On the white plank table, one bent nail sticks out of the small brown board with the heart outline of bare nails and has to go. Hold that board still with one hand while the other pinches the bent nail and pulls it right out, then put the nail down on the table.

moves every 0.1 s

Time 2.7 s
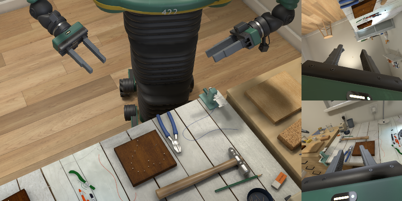C553 R460700434569535436430508429046e406607516 L547698442414532461517446418053e606603498

R532520462509509510485 L471524461489507481487
R531521463508508510500 L471525461488507481500
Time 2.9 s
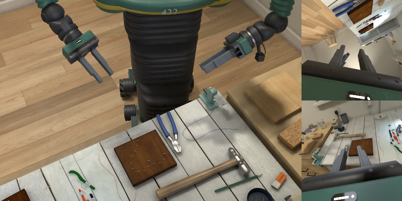C553 R467704426562543435425508434031e407608510 L541704434416540463504438422040e602604492

R531522463508508509485 L472525461488506482488
R531523464509508509500 L472525462489506482500
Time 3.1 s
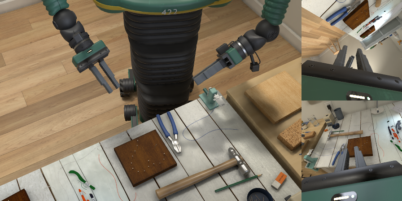C553 R473709418556551435422507438017e409610502 L534709426420547463492431428028e599607487

R530523464509508509483 L473526463489506481485
R529524463508508509500 L473527463488507481500
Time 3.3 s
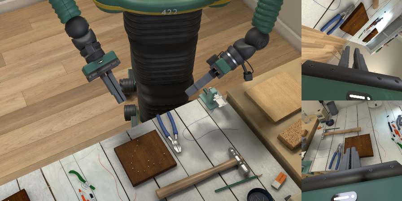C553 R480715410550558436418507443000e417609490 L528715418425555463479428434013e594609482

R528526462508509510500 L473528464488507482500
R527528463508509510500e575498453 L473530465488507482500
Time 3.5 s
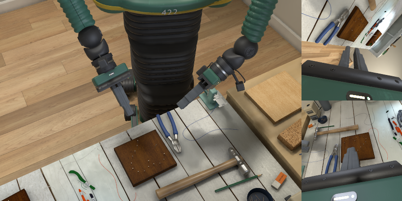C553 R485721402542565437415505448000e429609479 L522722410430561463466426442013e589613476

R526529464508509510500e581503460 L473531466489506481500
R523527467505507508500e571510468 L475530470491505485500
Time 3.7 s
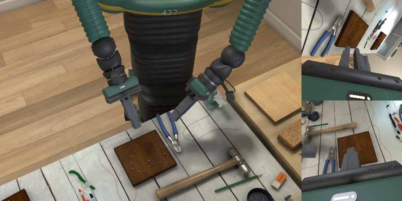C553 R491728395534571439412502453000e445610470 L516728403436566461454427450013e583618471

R520525471502504505500e554518475 L477528476494502491500
R514522477e537520481 L481523482497500496500
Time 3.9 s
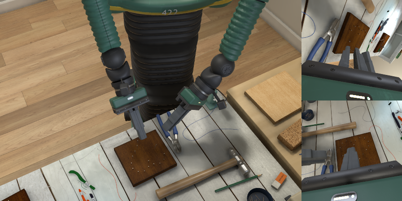C553 R495734389532573439411501454000e456613465 L511735398438568460450427453013e578624467

R509517484500501501500e526518487 L486517488
R504509491 L492510494
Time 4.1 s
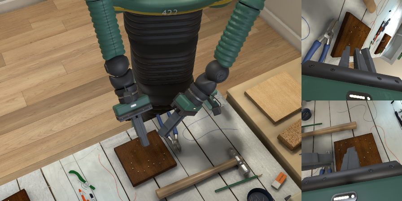C553 R496738386531573440411501455000e461617462 L509738396439568460450427453013e576629464

hold
R500498500
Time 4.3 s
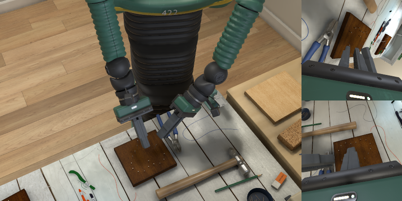C553 R496738385531573439411500455000e462618461 L508739395439568460450427453013e575630464

hold
hold
hold
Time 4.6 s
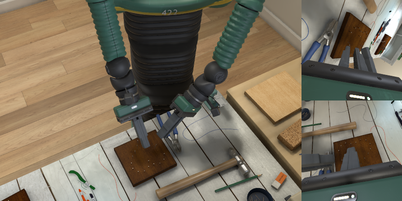C553 R496738385531573439411500455000e462618461 L508739395439568459450427453013e576630464

hold
L500498502
R501497502 L500497502
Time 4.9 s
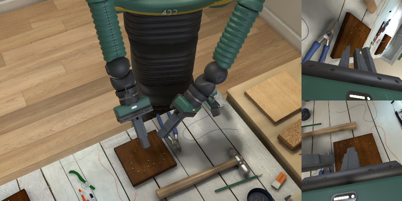C553 R496738385531573439411500455000e462618461 L508739396439568459450427453013e576630464

hold
hold
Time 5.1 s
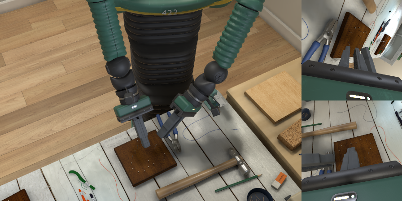C553 R497738386531573439411500455000e463618461 L508738396439568459450427453013e576630464

R500500500
R500507498 L500502500
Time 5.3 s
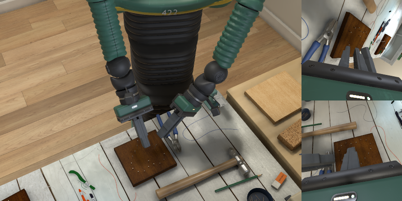C553 R497738386531573439411500455000e463618461 L508738396439568459450427453013e576630464

R500516496500501501500e512515492 L499506499
R500521497e517518491 L498509496
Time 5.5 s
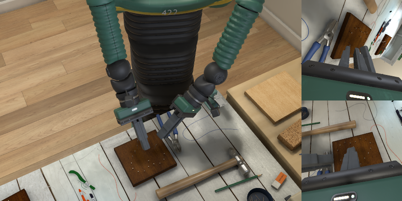C553 R496741385530573439410500456000e464621459 L508740395439568460450427453013e575631463

R501520499e516517492 L498511494
R500516501e510515493 L497511496
